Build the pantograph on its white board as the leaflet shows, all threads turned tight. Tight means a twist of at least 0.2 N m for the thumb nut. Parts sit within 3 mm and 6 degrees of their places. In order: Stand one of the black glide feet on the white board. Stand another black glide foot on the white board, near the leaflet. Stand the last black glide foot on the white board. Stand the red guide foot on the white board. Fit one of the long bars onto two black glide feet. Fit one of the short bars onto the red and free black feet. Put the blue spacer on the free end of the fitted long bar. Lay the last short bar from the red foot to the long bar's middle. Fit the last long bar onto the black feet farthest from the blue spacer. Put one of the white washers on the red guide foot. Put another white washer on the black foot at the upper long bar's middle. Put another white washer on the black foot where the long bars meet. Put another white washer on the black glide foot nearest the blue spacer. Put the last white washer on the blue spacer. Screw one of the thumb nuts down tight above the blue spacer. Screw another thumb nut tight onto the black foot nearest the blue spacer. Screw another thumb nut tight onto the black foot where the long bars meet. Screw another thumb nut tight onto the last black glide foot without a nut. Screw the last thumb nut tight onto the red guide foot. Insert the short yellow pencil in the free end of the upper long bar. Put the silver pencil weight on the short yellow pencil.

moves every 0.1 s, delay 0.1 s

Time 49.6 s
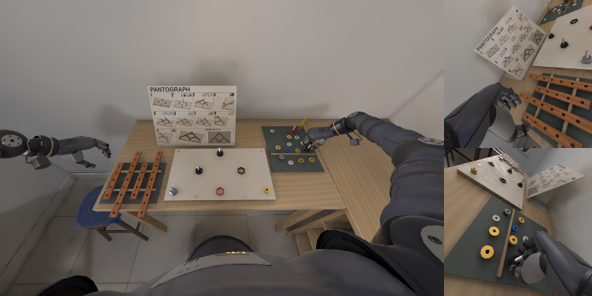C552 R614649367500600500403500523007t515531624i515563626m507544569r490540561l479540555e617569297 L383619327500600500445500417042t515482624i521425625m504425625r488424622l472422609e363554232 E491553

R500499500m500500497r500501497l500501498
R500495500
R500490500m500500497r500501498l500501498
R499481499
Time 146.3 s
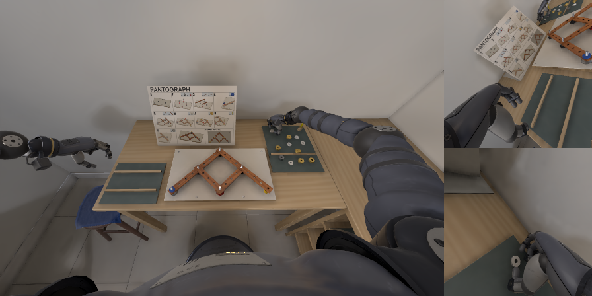C552 R575655401500600500460501592020t516523606i517572608m506544574r490540566l479539559e601572310 L383619327500600500444500417041t515481624i524425625m506425625r490460565l479461559e363548233 E491553

hold
hold
Rt501504501i500496500
Ri500495500
R500500500t501504500
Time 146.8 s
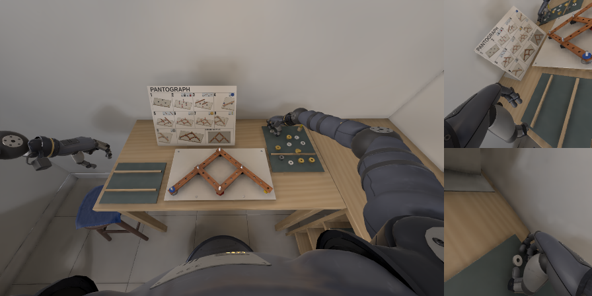C552 R575656401500600500460500592017t517524606i517570608m506544574r490540566l479539559e601573310 L383619327500600500445500417041t515481624i524425625m506425625r490460565l479461559e363548233 E491553

Ri501495500
Rt500502500i500495500
Ri500495500
Rt500503500i500495500
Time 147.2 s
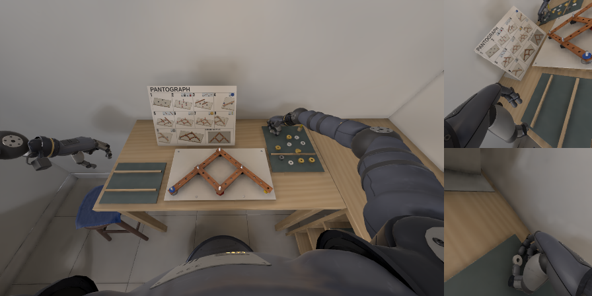C552 R575656401501600500460500592011t517528606i518564608m506544574r490540566l479539559e601573310 L383619327500600500445500417041t515481624i524425625m506425625r490460565l479461559e363548233 E491553

Ri501495500
Rt500500499i500498499
Rt501503498i501497497m500500498r500500498l500500498
Rm500500497r500500497
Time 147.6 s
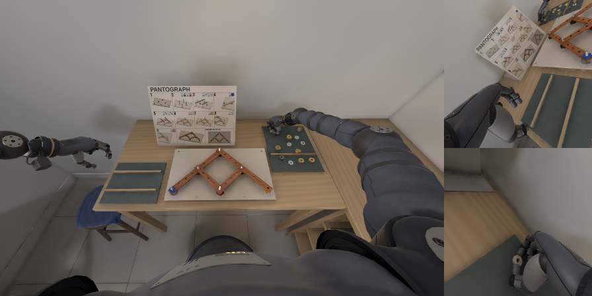C552 R575656401501600500460500592009t517528606i518562608m506544574r490540566l479539559e601573310 L383619327500600500445500417041t515481624i524425625m506425625r490460565l479461559e363548233 E491553

Rt501505498i501495498m500500497l500500497
Rm500500497r500500497
Ri501493498m500500497r500500497l501501498
Rt499504498m500500497l501501498
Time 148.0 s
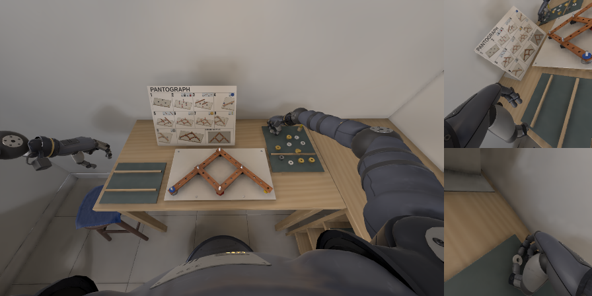C552 R575656401501600500460500592008t518530606i518563608m506544570r490540562l479540556e601573310 L383619327500600500445500417041t515481624i524425625m506425625r490460565l479461559e363548233 E491553

R500500500m500500497r500500497l501501498
R500497500
R500491500m500500497r500501497l500500498
R500479500t500502499i501495498m500500497l500500498e509484498
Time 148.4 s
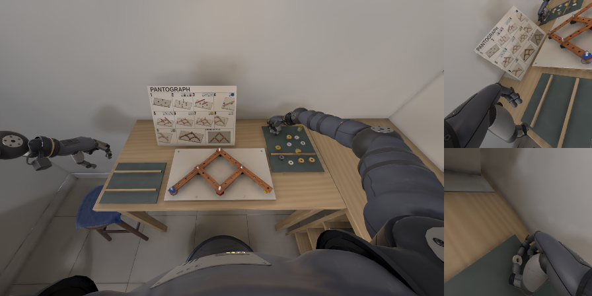C552 R575655401501600500460500592008t518530607i518563608m506544567r490540559l479541554e602571310 L383619327500600500445500417041t515481624i524425625m506425625r490460565l479461559e363548233 E491553

R498468498m500501498r499501499e513477498
R494460492m500501500l500501500e518471494
R487458484i500496498m500500502r500501501l500500501e521469490
R478468473r500500502
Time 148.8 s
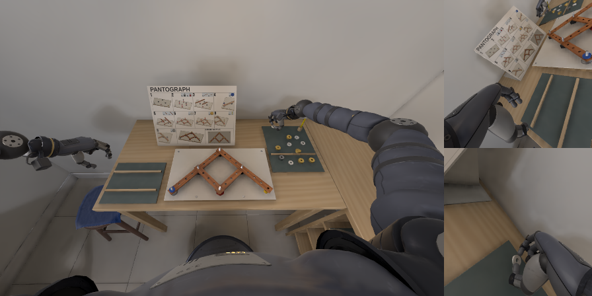C552 R573640398501600500460500592009t518529607i518562608m506545565r490541558l479541552e610559307 L383619327500600500444500417041t515481624i524425625m506425625r490460565l479461559e363548233 E491553

R470483463r500500501
R466493459t499503498i501495498
R465498458t499504498m500500499r500501499l500500499
R465500458t499504497i501494497m500501498r500501498l500501499
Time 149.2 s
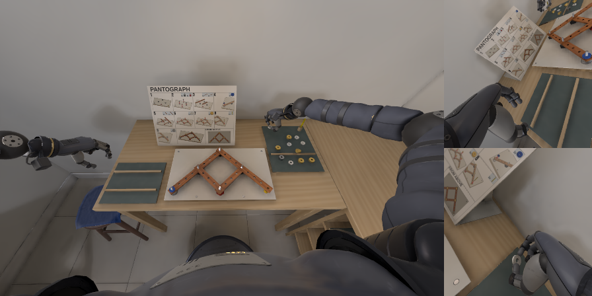C552 R560633382501600500460500592008t518529607i518562608m506544566r490541559l478541553e617554302 L383619327500600500444500417041t515481624i524425625m506425625r490460565l479461559e363548233 E491553

R465500458t500505497i501493497l500501498
R466500459m500501498r500501498
R466500459e498505501
R465500458e496504504
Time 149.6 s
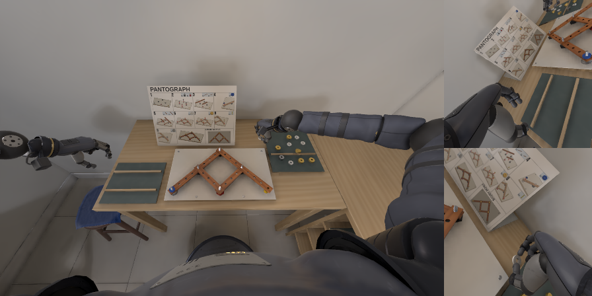C552 R545633364501600500460500592009t518530607i518562608m506545564r490543557l478542551e618557300 L383619327500600500445500417041t515481624i524425625m506425625r490460565l479461559e363548233 E491553

R465500458 Le500498500
R466500459
R466500459
R466501458
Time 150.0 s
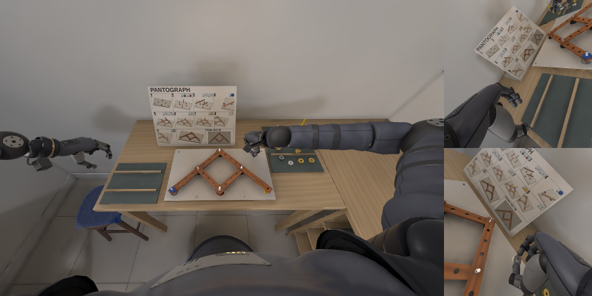C552 R530633345501600500460500592009t518530607i518562608m506545563r490543556l478542551e613561304 L383620327500600500444500417041t515481624i524425625m506425625r490460565l479461559e363548233 E491553

R466500458
R466500459e473517518
R466500459e467517520
R466500459e462520519
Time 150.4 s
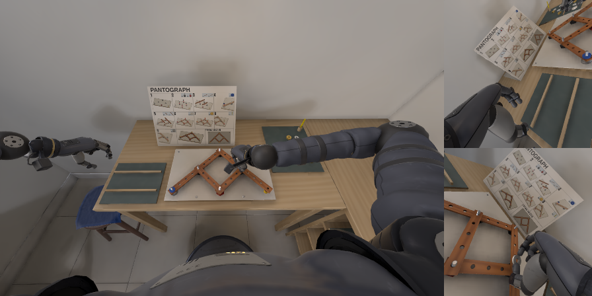C552 R514633326500600500460500592009t518530607i518562608m506545563r490543556l478542551e601568311 L383619327500600500445500417041t515481624i524425625m506425625r490460565l479461559e363548233 E491553

R467501460e459521517
R475503469e466517512
R484504480t499504498i501494497m500500499e477512507
R492504489t499503498
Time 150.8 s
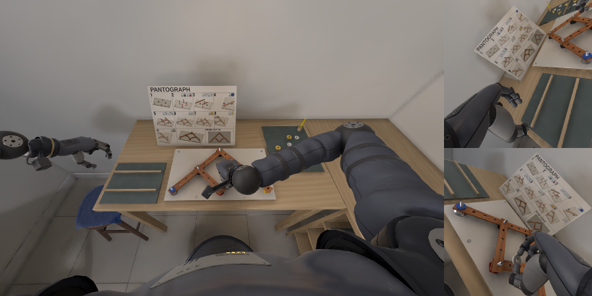C552 R502633311500600500460500592009t518530607i518562608m506545563r490543556l478542551e587576317 L383619327500600500445500417041t515481624i524425625m506425625r490460565l479461559e364548233 E491553

R497504496t499501499i501496498m500499501r500500501l501500501
R499503499m500499503r500499502l501499502
R500502500m500499504r500499503
Rl500499502
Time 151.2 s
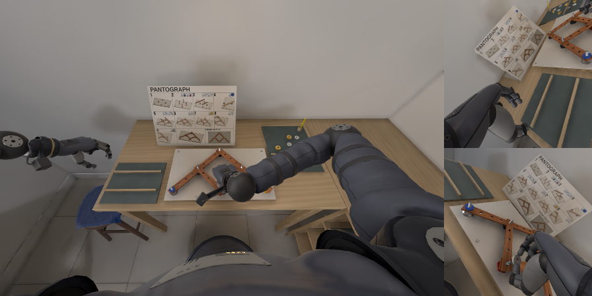C552 R500635309501600500460500592009t517529607i518562608m506544565r490542558l479541552e585577317 L383619327500600500445500417041t515481624i524425625m506425625r490460565l479461559e363548233 E491553

hold
hold
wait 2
R500506500500500501500
R500512501
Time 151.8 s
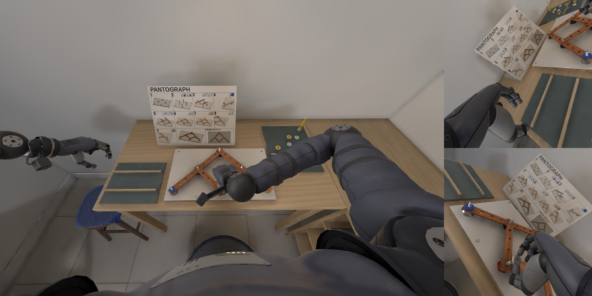C552 R500635309500600500460500592009t517529607i518562608m506544567r490542559l478540554e585578316 L383619327500600500445500417041t515481624i524425625m506425625r490460565l479461559e363548233 E491553

R501512501
R500508500
R500506500
R500505500
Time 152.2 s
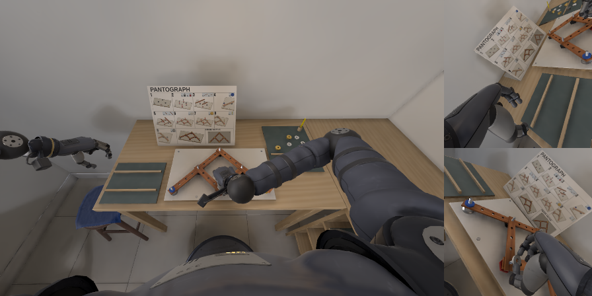C552 R500640310500600500460500592009t517529607i518562608m506544567r490542559l478540554e586580315 L383619327500600500445500417041t515481624i524425625m506425625r490460565l479461559e363548233 E491553

R500504499
R500503499
R500503500
R500504500
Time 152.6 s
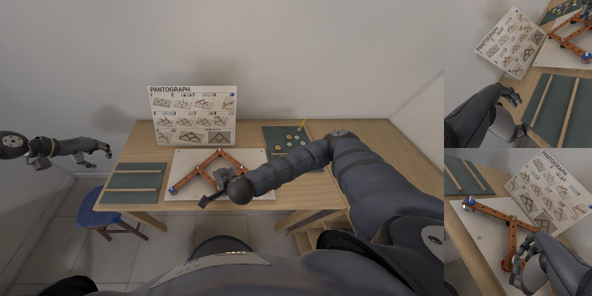C552 R500642309500600500460500592009t517529607i518562608m506544567r490542559l478540554e586581315 L383619327500600500445500417041t515481624i524425625m506425625r490460565l479461559e363548233 E491553

hold
hold
hold
R500502500
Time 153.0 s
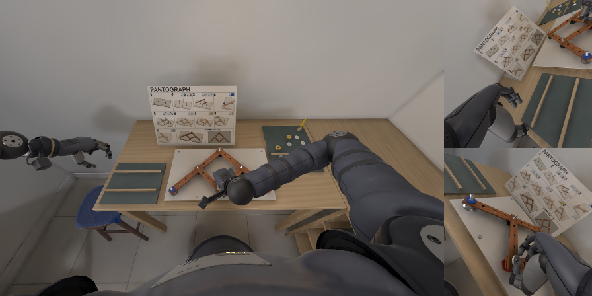C552 R500643309500600500460500592009t517529607i518562608m506544567r490542559l478540554e586581315 L383619327500600500445500417041t515481624i524425625m506425625r490460565l479461559e363548233 E491553

R500505500
R500506500
R501505500i500497499m500500501
Rt500500499i500499500
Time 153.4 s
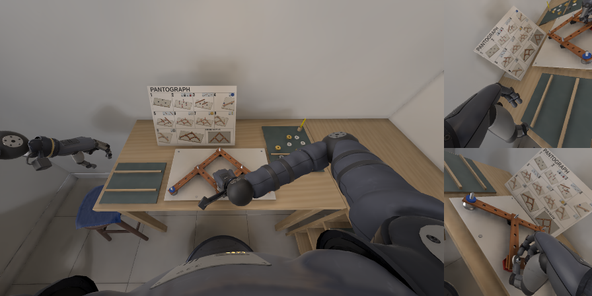C552 R500644310500600500460500592008t517529607i518562608m506544567r490542559l478540554e586582314 L383619327500600500445500417041t515481624i524425625m506425625r490460565l479461559e363548233 E491553

Rt500499500i500501500m500500499
R500500500t500497500i500503500m500500499
Rt500495501i500506500m500500501r500500501l500500501
Rt500494500i499508500m500499504r500499503l500500502
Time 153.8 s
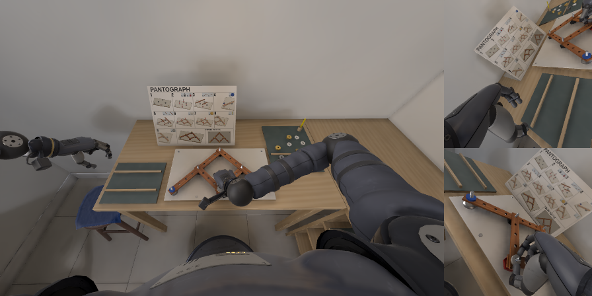C552 R500645310500600500460500592011t517528607i518564608m506544566r490542559l478540554e586583314 L383619327500600500445500417041t515481624i524425625m506425625r490460565l479461559e363548233 E491553

Rm500500505r500499504l500500503
Rm500500505r500499504
Rm500500504r500499503
Rt500501500r500500502l500500502
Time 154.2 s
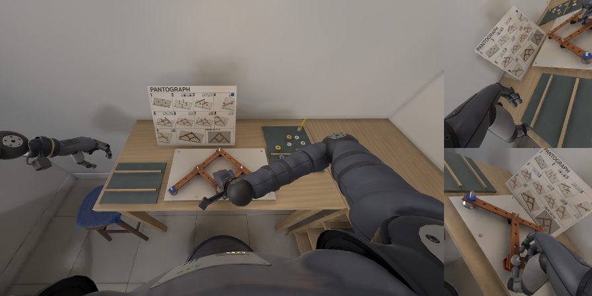C552 R500645310500600500460500592019t517523607i517571608m506544572r490541564l478540557e586583314 L383619327500600500445500417041t515481624i524425625m506425625r490460565l479461559e363548233 E491553

Rr500500502
hold
Rl501499501
R500499500l501499501
R500493500e499494503
R502485501t500499499i500501499e501490504
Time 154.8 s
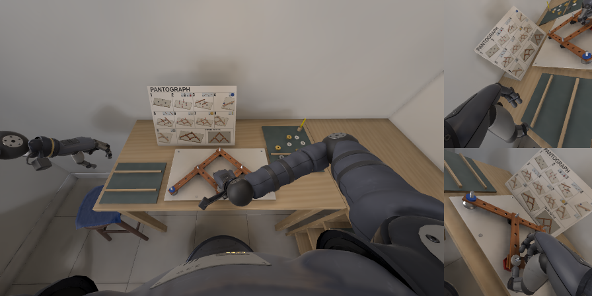C552 R500644310500600500460500592018t517524607i517571608m506543574r490541566l479539559e586581314 L383619327500600500445500417041t515481624i524425625m506425625r490460565l479461559e363548233 E491553

R512477505500505500500e510486502
R525473510500510500500e521483498
R536480515500514500500e530485491
R543491518500517500500e536488485
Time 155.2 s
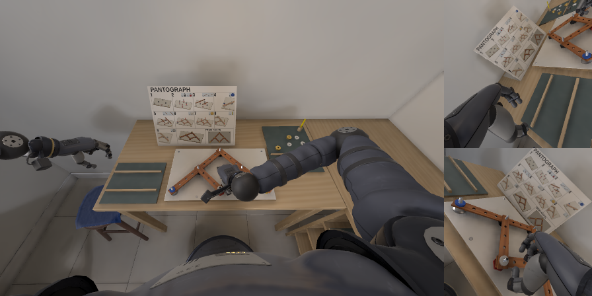C552 R508634313499600500470500595020t517523606i517572607m506543574r490541566l479539559e595575313 L383619327500600500444500417041t515481624i524425625m506425625r490460565l479461559e364548233 E491553

R546498519500518500500e536489481
R545499519500518500500e535489479
R545500519500518500500e532489477
R546500519500518499500e530488477
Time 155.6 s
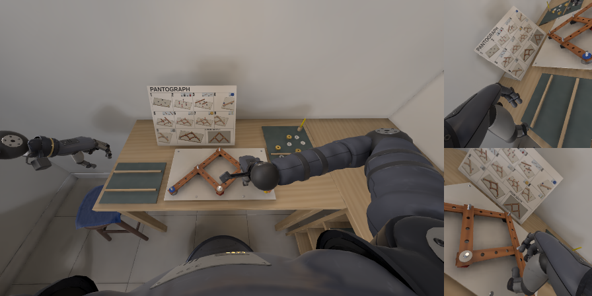C552 R528633321499600500497500600020t517523606i517572607m506543574r490541566l479539559e610570304 L383619327500600500445500417041t515481624i524425625m506425625r490460565l479461559e363548233 E491553

R546500519500518499500e528488477
R546500520500518500500e524488477
R545500520500518500500e521487479
R545500519501518499500
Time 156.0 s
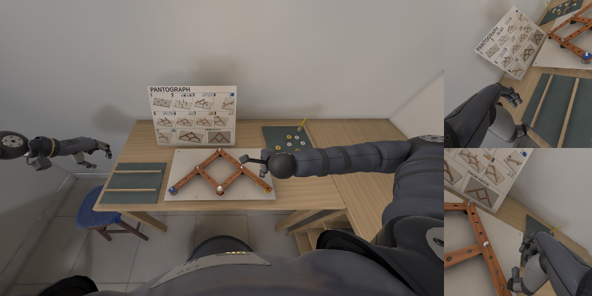C552 R548633330499600500525500597020t517523606i517572607m506543574r490541566l479539559e622564294 L383619327500600500444500417041t515481624i524425625m506425625r490460565l479461559e363548233 E491553

R545500519500518499500
R546500519500518500500
R546501519500518500500
R545503518500518500500
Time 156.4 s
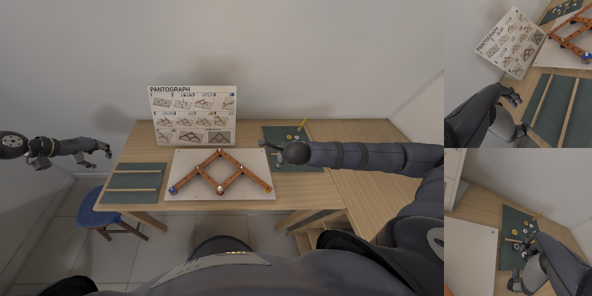C552 R569633339499600500551500586020t517523606i517572607m506543574r490541566l479539559e628560285 L383619327500600500444500417041t515481624i524425625m506425625r490460565l479461559e363548233 E491553

R542511518500517500500
R537521516500515499500e500500500
R523524510500509499500
R509522504
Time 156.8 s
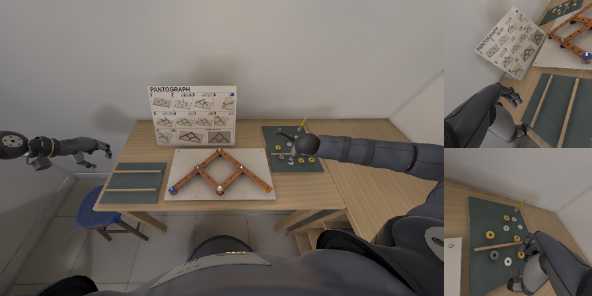C552 R586640346500600500570500572020t517523606i517572607m506543574r490541566l479539559e629560284 L383619327500600500445500417041t515481624i524425625m506425625r490460565l479461559e363548233 E491553

R501516500
R499508500501500500500
R500503500
R500502499
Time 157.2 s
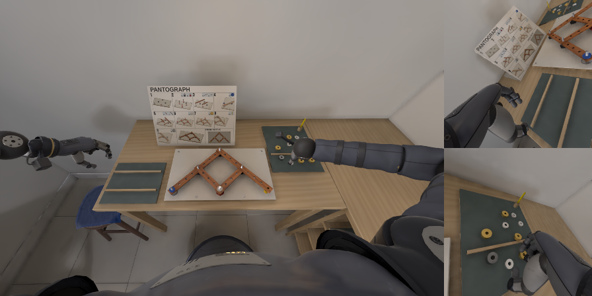C552 R587646347500600501570500571020t517523606i517572607m506543574r490541566l479539559e628562285 L383619327500600500445500417041t515481624i524425625m506425625r490460565l479461559e363548233 E491553

hold
hold
hold
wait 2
R501510501
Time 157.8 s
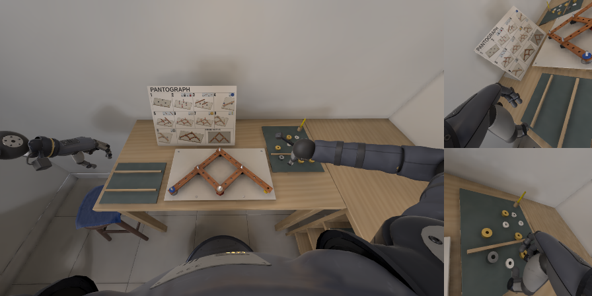C552 R587646346500600501570500571020t517523606i517572607m506543574r490541566l479539559e628562285 L383619327500600500444500417041t515481624i524425625m506425625r490460565l479461559e363548233 E491553

R501519501499501499500
R500520500
R500517500
R500511500
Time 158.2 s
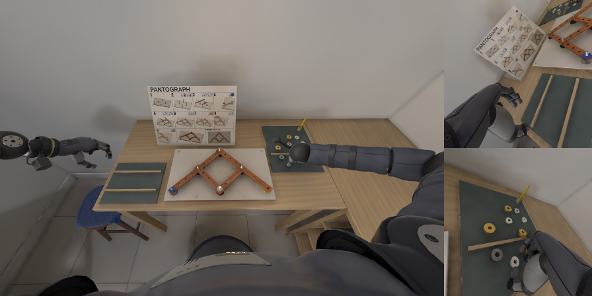C552 R587654347501600500571500570020t517523606i517572607m506543574r490541566l479539559e626566287 L383619327500600500444500417041t515481624i524425625m506425625r490460565l479461559e363548233 E491553

R501506499
hold
R500501500
Rt500504500i500496500
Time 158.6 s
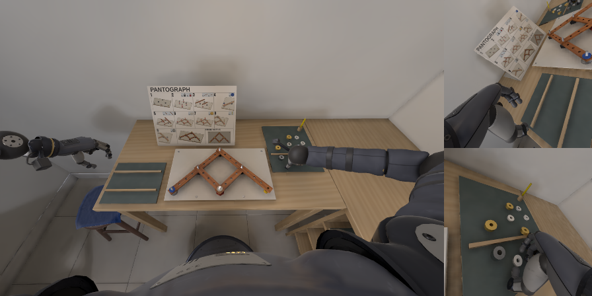C552 R587656347501600500571500570020t517523606i517572607m506543574r490541566l479539559e625567287 L383619327500600500445500417041t515481624i524425625m506425625r490460565l479461559e363548233 E491553

hold
Ri500496500
Rt500502500i501496500
Rt500502500i501496500
Ri500496500
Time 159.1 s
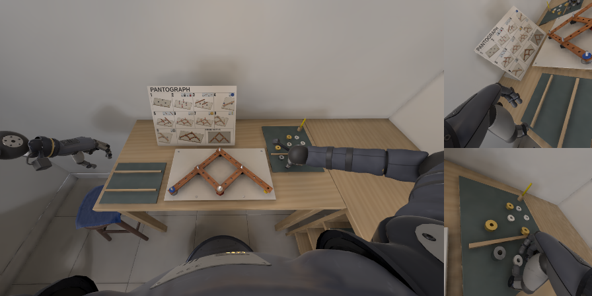C552 R587656347501600500571500570013t517527606i518566607m506543574r490541566l479539559e625567287 L383619327500600500445500417041t515481624i524425625m506425625r490460565l479461559e363548233 E491553

Rt500503500i500496500
Ri500496500
Rt500503500i500495500
Rt500499500i500499500
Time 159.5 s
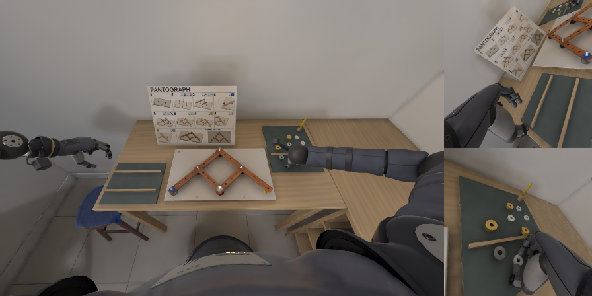C552 R587656347501600500571500570009t517529606i518563608m506543574r490541566l479539559e625567287 L383619327500600500445500417041t515481624i524425625m506425625r490460565l479461559e363548233 E491553

Rt500502499i500497498m500500499r500500498l500500499
Rt500504498i501496497m500500497r500500497l500500497
Rt500502499i500498499
Ri500498499m500500497r500500497
